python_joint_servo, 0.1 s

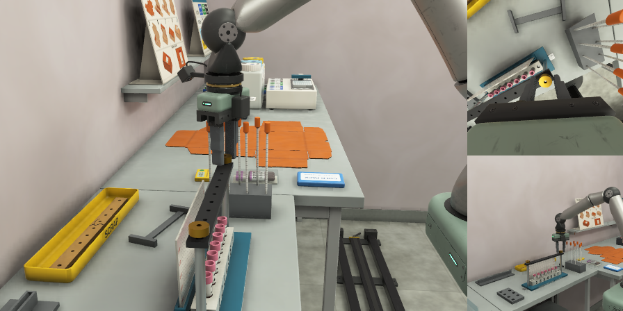R joints 19 26 32 98 -16 60 -137, 549 49 177, 0 0 -100, -41 -91 0, 36. Torso joints 533. Camera 451 895 442, 9 -95 -30, -100 -9 0
arm.servo_j([0.331, 0.461, 0.561, 1.716, -0.281, 1.046, -2.390])
arm.gripper.move(0.036)
torso.move(0.533)

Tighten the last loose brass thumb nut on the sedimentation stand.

arm.servo_j([0.331, 0.458, 0.561, 1.719, -0.281, 1.044, -2.391])
arm.gripper.move(0.022)
